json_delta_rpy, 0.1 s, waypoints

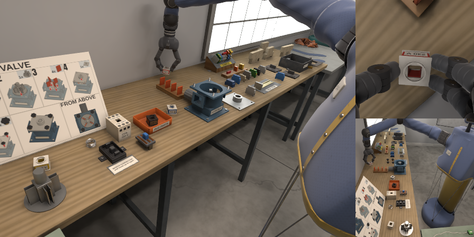R 825 -633 936, 1 0 -100, 97 25 1, 35, tips 0 -30 176, 15 28 178, -15 28 178. Base. Camera 364 575 1424, 24 -81 -54, -93 -34 10

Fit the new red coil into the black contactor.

{"arm": {"position": {"x": 30.3, "y": 67.9, "z": 61.5}, "rotation": {"roll": -0.4, "pitch": 0.3, "yaw": 0.0}, "grip": 0.13, "thumb": {"thumb_x": 0.0, "thumb_y": 14.7, "thumb_z": -4.8}, "index": {"index_x": 0.0, "index_y": -11.0, "index_z": -3.2}, "middle": {"middle_x": 0.0, "middle_y": -11.0, "middle_z": -3.0}}, "base": {"forward": -0.3, "left": -0.3, "turn_left": -0.1}}
